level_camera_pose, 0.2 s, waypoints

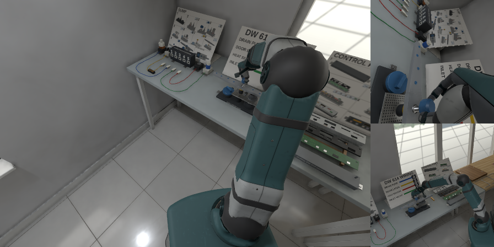R 307 500 686, 33 94 6, -18 0 98, 13, tips 16 28 124, 15 66 126, 7 45 63. Base. Camera 657, 0 78 62, 100 0 0
R577625422533594506482500598013t500500500i500500500m500500500 B500500500

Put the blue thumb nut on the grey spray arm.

R578625421533594506483500598000t500507499i501491498
